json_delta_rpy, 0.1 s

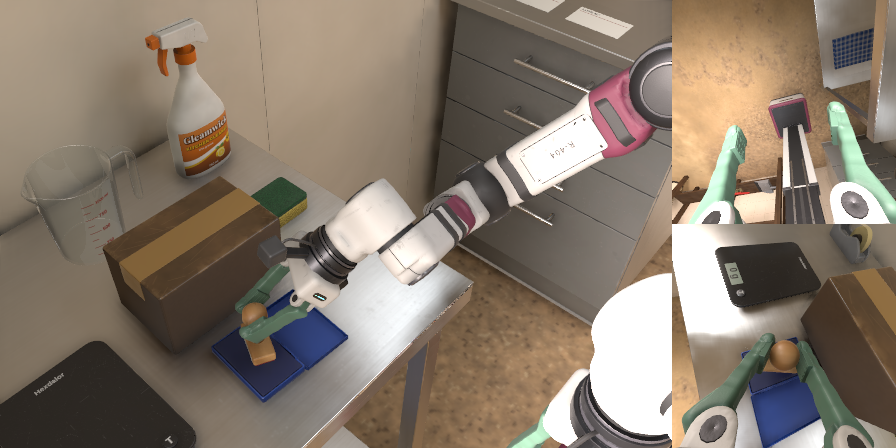R 511 -477 96, 61 -40 -68, -55 -83 0, 24. L 524 -62 245, 0 0 -100, 0 -100 0, 100. Camera 830 -38 793, -52 -48 -71, -68 73 0

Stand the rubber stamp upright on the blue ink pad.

{"right": {"grip": 0.20}}
